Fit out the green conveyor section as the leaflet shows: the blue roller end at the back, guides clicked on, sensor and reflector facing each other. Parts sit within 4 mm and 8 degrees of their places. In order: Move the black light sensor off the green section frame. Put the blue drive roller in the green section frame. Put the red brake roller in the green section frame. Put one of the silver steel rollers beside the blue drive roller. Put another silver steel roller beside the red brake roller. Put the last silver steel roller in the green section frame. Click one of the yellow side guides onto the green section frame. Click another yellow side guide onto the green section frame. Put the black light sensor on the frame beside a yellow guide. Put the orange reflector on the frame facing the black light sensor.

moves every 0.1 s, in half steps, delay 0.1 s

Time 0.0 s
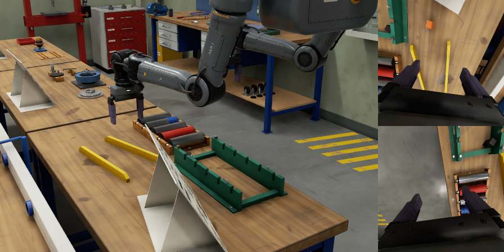C521 R536627701500600500415500448094e605587644 L442640628500600500415500448094e510593570

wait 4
R520510496500500500460 L500484500500512500500e491498495
R543524488500498500460 L500468500500524500500e487498494
R571542481500496500466 L501460499500532500500
R591554477 L501458499500534500500
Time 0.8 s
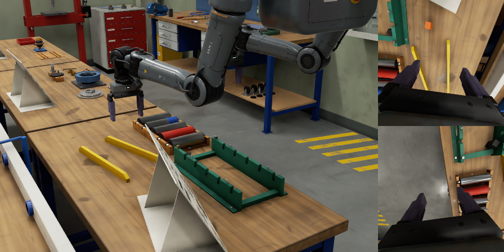C521 R545632699500600500415500447051e613591640 L442635628500600500407500462094e509593569

R602560474500498500500 L500456500500534500500
R605562474500496500500 L499456501500534500500
R606562472500494500500 L499456501500534500500
R608562474 L500458500500534500500
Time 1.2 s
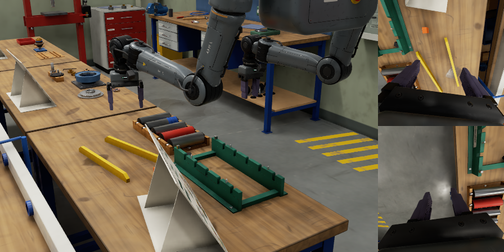C521 R568646693499600500417500444046e629597626 L442625629500600501401500488094e508593571

R606562472499496499500 L501462499499530499500
R605560474 L500466500500526500500
R602558474501496499500 L499480501500516500500
R595554476
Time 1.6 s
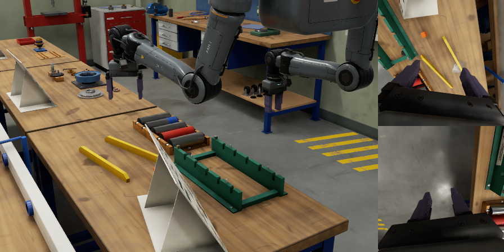C521 R589658688500600500418500442046e639597611 L442618628500600501400500506094e508592573

R573542483500498500500
R548528489500498500500
R524514495
hold
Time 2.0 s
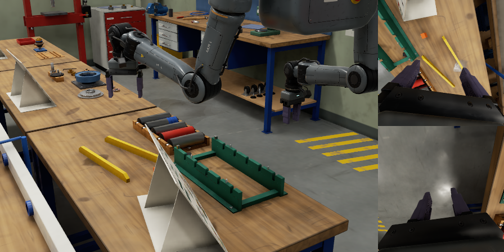C521 R604666685500600500419500441046e641596604 L442618628500600500400500507094e508592573

hold
hold
hold
B500499504
B500498510
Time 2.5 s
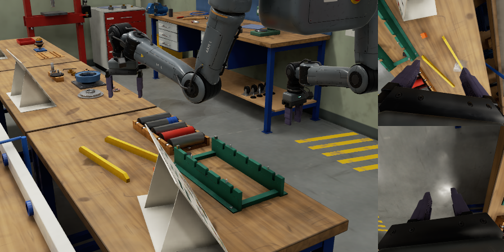C521 R603666685500600500419500441046e642596604 L442618628500600500400500506094e508592573

B500496517
B500494524
B500492531
B500491537
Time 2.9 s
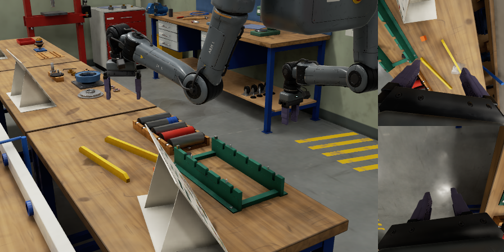C521 R599666687500600500423500436046e642596609 L441618621500600500400500500094e510592569

B500490543
B500488549
B500487555
B501486560
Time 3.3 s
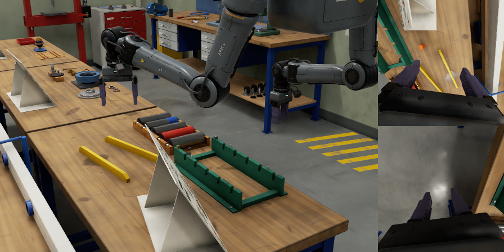C521 R587666690500600500433500426046e640596620 L440618602500600500401500487094e517592560

B501484564
B501483568
B501483573
B501482576
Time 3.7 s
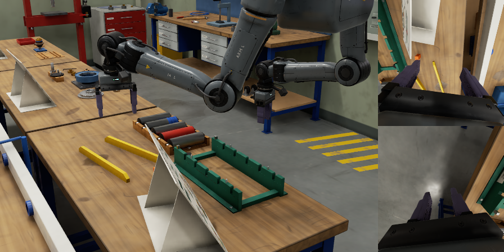C521 R568666691500600500452500412046e636596634 L444618572500600500407500464094e527592550

B501481578
L501500501 B501481580
B501480582
B501480583
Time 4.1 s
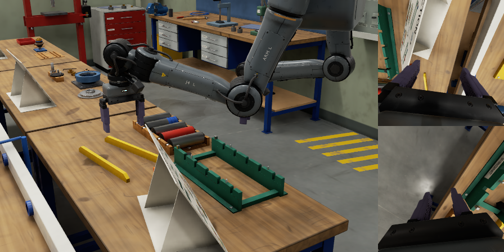C521 R549666689500600500471500404046e627596649 L455618546500600501417500445094e542592541

B501480583
B501480582
B501481581
B501481580
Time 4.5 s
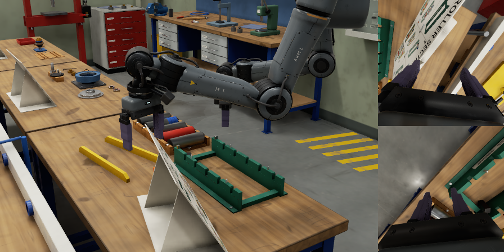C521 R529666681500600500497500400046e615596662 L474618519500600501433500426094e560592536

B501481578
B501482576
B501483573
B500484568
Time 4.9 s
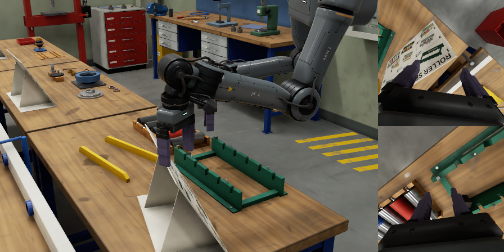C521 R513666669500600500520500402046e600596671 L497618498500600501453500412094e576592535

B500484564
B500485560
B501487555
B501489549
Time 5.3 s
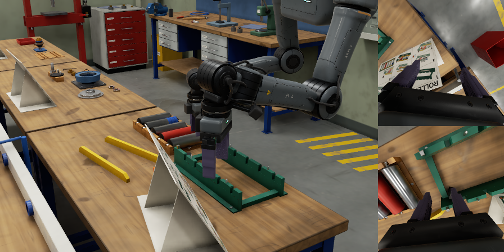C521 R502666656500600500539500408046e588596675 L520618486500600500471500404094e590592538

B500490543
B500491536
B500492530
B500494524
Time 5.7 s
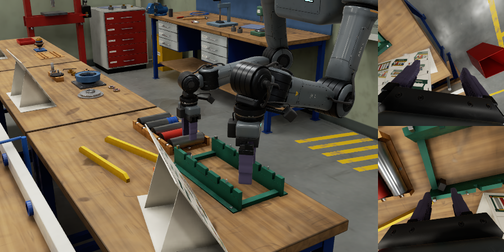C521 R496666647500600500551500414046e580596677 L536618480500600500484500401094e597592540

B500496517
B500498510
hold
hold
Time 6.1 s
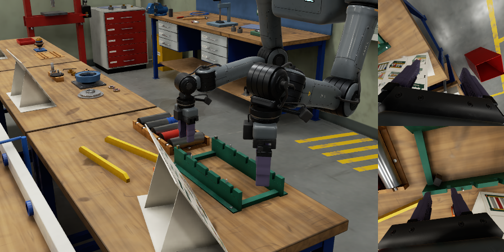C521 R494666644500600500554500416046e577596677 L541618479500600500487500401094e600592541

hold
hold
R503516508500502500500
R508536518
R509552519500502500500
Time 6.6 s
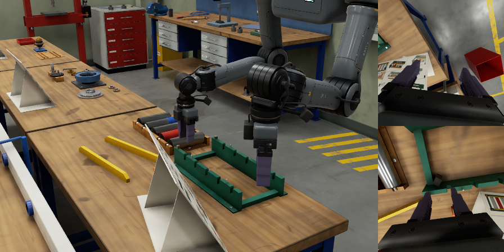C521 R495668645500600500553500415046e578596677 L541618479500600500487500401094e600592541

R508560515500504500500
R503558508
R502552504
R499544501
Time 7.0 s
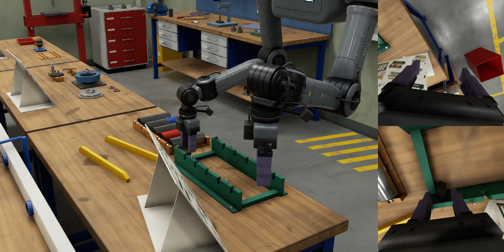C521 R496682648500600500552500414046e576597676 L541618479500600500487500401094e600592541

R500536500
R500520500
R500506500
hold
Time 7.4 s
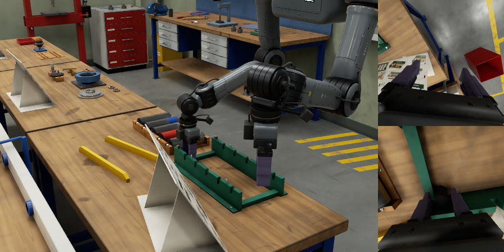C521 R496687648500600500552500414046e575597675 L541618479500600500487500401094e600592541

R500500500500500500466
hold
hold
hold
hold
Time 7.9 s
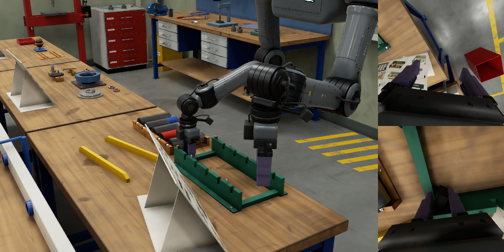C521 R496687648500600500552500414032e575597675 L541618479500600500487500401094e600592541

hold
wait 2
R503476500
R504448501
R506416503
